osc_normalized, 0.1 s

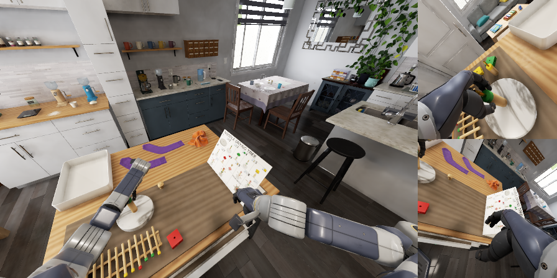R 364 -122 1191, 0 0 -100, 97 26 0, 70, tips 15 5 125, 24 90 126, 6 89 125, -10 40 66, -22 39 60. L 499 413 1015, 0 0 -100, 53 -85 0, 29, tips 15 -25 124, 24 -69 125, 7 -68 125, -10 -40 66, -21 -39 59. Base. Head 0 37. Camera 122 0 1706, 79 0 -61, 0 -100 0

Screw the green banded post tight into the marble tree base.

[-0.002, 0.000, 0.001, 0.000, 0.000, 0.000, -0.45, 0.000, 0.000, 0.000, 0.000, 0.000, 0.000, 0.000, 0.000, 0.000, 0.000, 0.000, 0.000, 0.000, 0.000, 0.000, 0.001, 0.000, 0.003, 0.000, 0.000, -0.055, 0.54, 0.000, -0.011, 0.000, 0.000, 0.010, 0.000, 0.000, 0.011, 0.000, 0.000, 0.000, 0.000, 0.000, 0.000, 0.000, 0.000, 0.000, 0.000, 0.000, 0.000]
